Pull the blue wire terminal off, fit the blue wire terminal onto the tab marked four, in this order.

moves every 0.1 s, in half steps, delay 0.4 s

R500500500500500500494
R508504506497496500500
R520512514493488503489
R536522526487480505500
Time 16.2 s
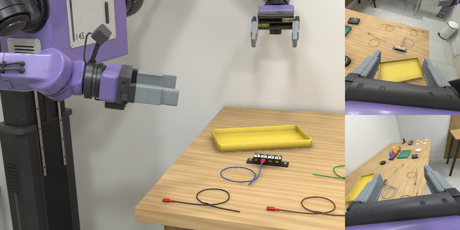C517 R501551457599517504504503400094e364530455 L565546556480554418403500524094e514464623

R549534535483472507490
R549534538483470507500
R537528527485476507500
R529522518488484506500e567428472 Le500500500
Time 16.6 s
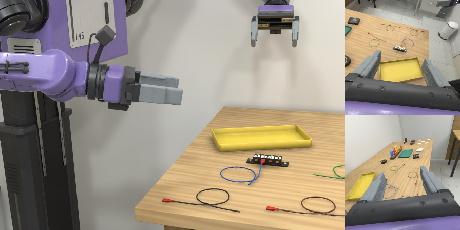C517 R503552459598517508508500400078e366529454 L565546556480554418403500524094e514464623

R526520516489486505500
R530520516488484506491
R539534525485478507500
R547538534483472507490
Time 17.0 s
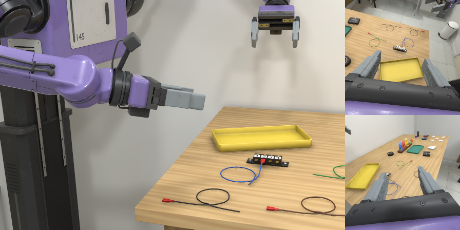C517 R511558464595523522525491404068e379520446 L565546556480554418403500524094e514464623

R551544539480468508500
R551546539479466509490
R550546540479466509500
R548548539479466509491
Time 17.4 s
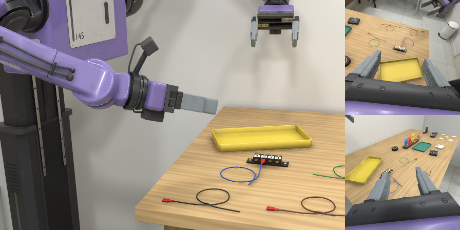C517 R517563468591529531537484408049e393507442 L565546556480554418403500524094e514464623

R547550538479468509500
R543552536479468509496
R539552538479468509500
R538554537479466509500
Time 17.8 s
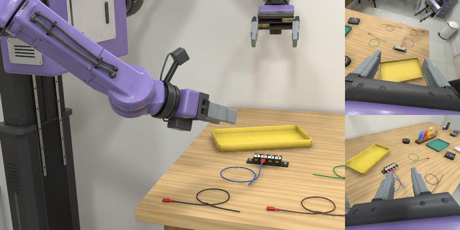C517 R527571475580539545557475421030e416497443 L565546556480554418403500524094e514464623

R536556536479466509500
R533558533479468509500
R527558531480470508500
R520552527483474507500
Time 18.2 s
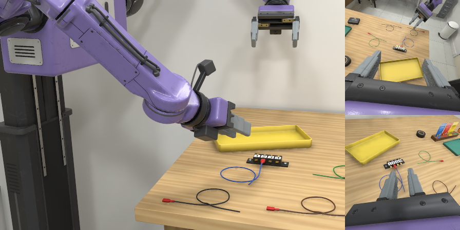C517 R535581482567550555573469439026e437494450 L565546556480554418403500524094e514464623

R515542520485480507500
R510530514489486505500
hold
hold
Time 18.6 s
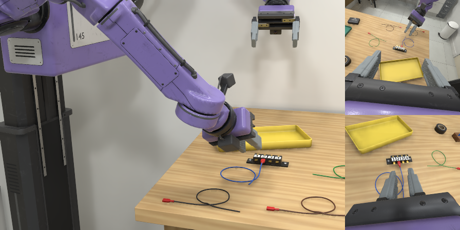C517 R541592489551561561586467460026e453498459 L565546556480554418403500524094e514464623

R500500500
hold
hold
R508510516500500500487
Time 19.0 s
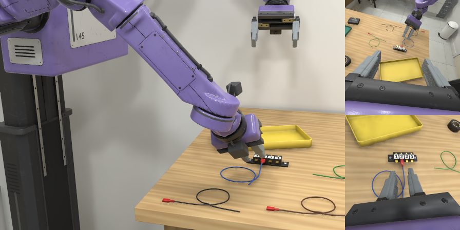C517 R543597491544566561590468470026e460501465 L565546556480554418403500524094e514464623

R518520530
R524526539
R523526536
R520524531
R515520523
R511514515
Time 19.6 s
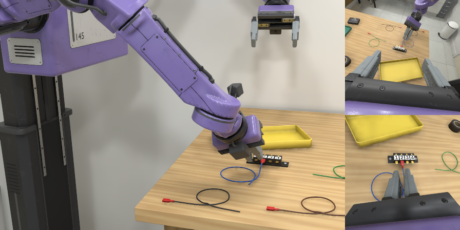C517 R544599494544566561590468470013e461503466 L565546556480554418403500524094e514464623

R507510507
hold
R502502501
hold
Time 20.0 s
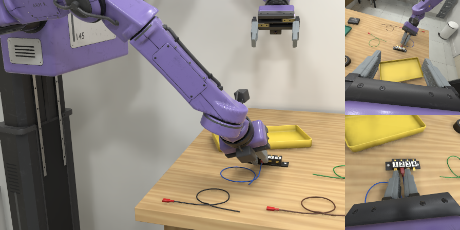C517 R548603500544566561590468470013e465507470 L565546556480554418403500524094e514464623

hold
R499500502500502500487
hold
R501498496
R500500493
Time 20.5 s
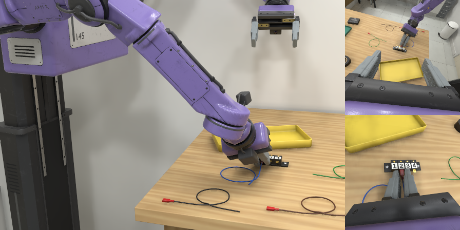C517 R549605501544566561590468470013e466509470 L565546556480554418403500524094e514464623

R499500487
R498500482
R496500475
R494498471
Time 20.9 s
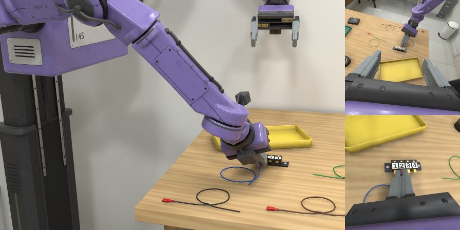C517 R549605501545566561589468469003e465509470 L565546556480554418403500524094e514464623

R493500465
R493500465
R498500469
R508500489498500499500
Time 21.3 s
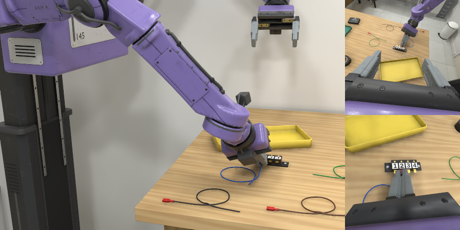C517 R549605501544565562590468470003e465510470 L565546557480554418403500524094e514464623

R524500497
R533498499
R533498499
R528500498
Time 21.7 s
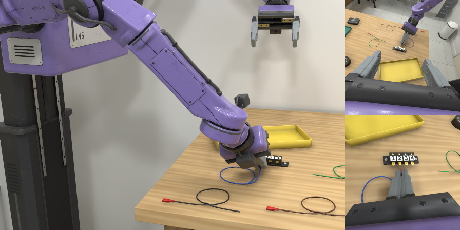C517 R548605495545566560589468468003e464509468 L565546555480554418403500524094e514464623

R520500499
R512500501
R505500503
hold
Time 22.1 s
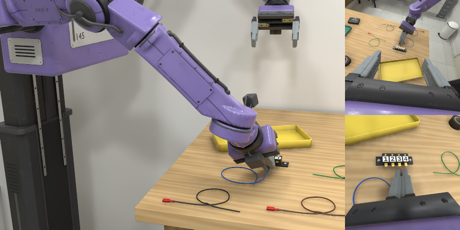C517 R553604495545566560589467469003e466512471 L565546556480554418403500524094e514464623

hold
hold
R500498503
R501498506
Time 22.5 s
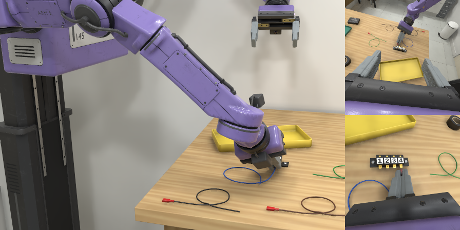C517 R556605495545566560589467469003e467514473 L565546556480554418403500524094e514464623

R503498510
R502500511
R504500512
R506500516
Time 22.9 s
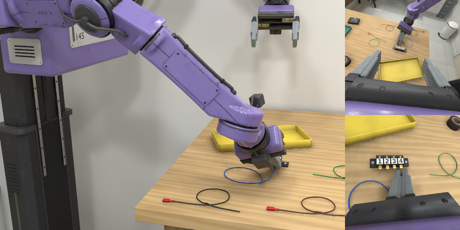C517 R556605495545566560589467469003e467514473 L565546556480554418403500524094e514464623

R507500522
R507500527
R510500534
R511500540
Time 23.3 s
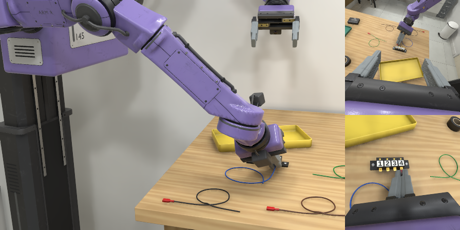C517 R556604496545566560589467469003e468514473 L565546556480554418403500524094e514464623

R511500540
hold
R507500525
R506500516
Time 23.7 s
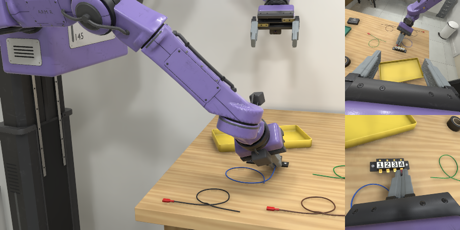C517 R556604497546567559589467468003e468513474 L565546555480554418403500524094e514464623

R503500507
R500498497
R499498494
hold
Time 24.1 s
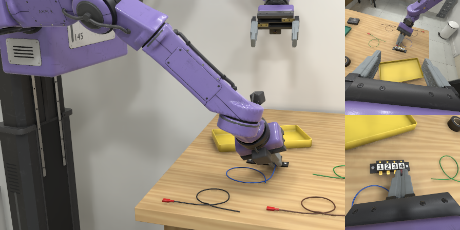C517 R556604498546567558589467468003e469512475 L565546555480554418403500524094e514464623

R499498494501500498500
hold
hold
R500500497
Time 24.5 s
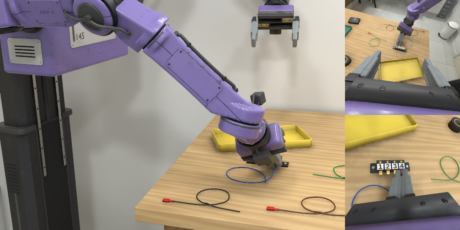C517 R556604498545566560589467469003e468514474 L565546556480554418403500524094e514464623

R500500500500500500510
R500500500
R500500500
R500500503 L500500503
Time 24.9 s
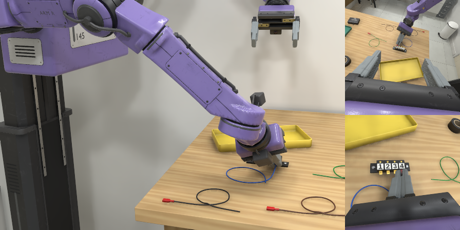C517 R556605498545565561589467469003e468514474 L565546556480554418403500524094e514464623

R500498503
R495490494
R486478482500500500532
R472458463
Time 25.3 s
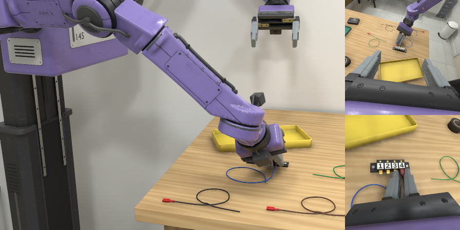C517 R556605498545565561589467469013e468514474 L565546555480554418403500524094e514464623

R463440452500500500540e471434472
R459422444500500500525
R458414445500500500535
R465420456
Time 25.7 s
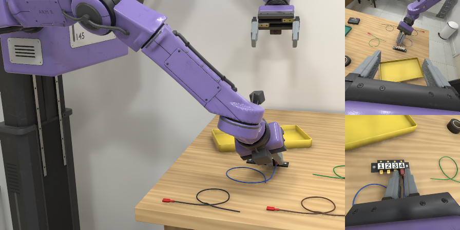C517 R556603497545565561589467469019e467512473 L565546556480554418403500524094e514464623

R474434467
R486460482
hold
hold
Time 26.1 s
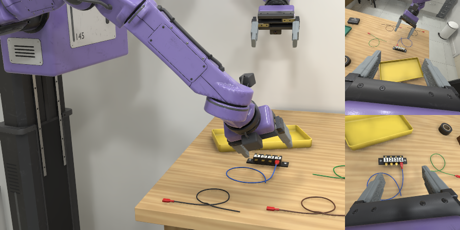C517 R549590487546565560589467469094e461499467 L565546556480554418403500524094e514464623

hold
hold
hold
hold
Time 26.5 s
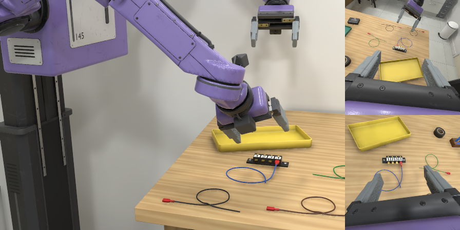C517 R545581483546565560589467469094e457492465 L565546556480554418403500524094e514464623

hold
hold
hold
hold
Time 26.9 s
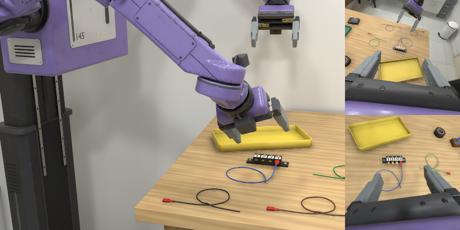C517 R545581483545565560589467469094e457493465 L565546556480554418403500524094e514464623

hold
hold
hold
hold
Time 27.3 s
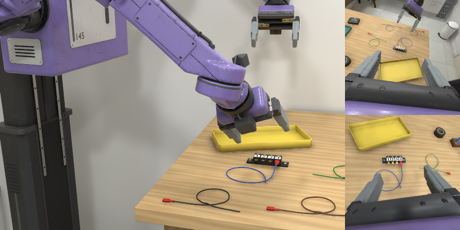C517 R545581483545565561589467469094e457493465 L565546556480554418403500524094e514464623

done
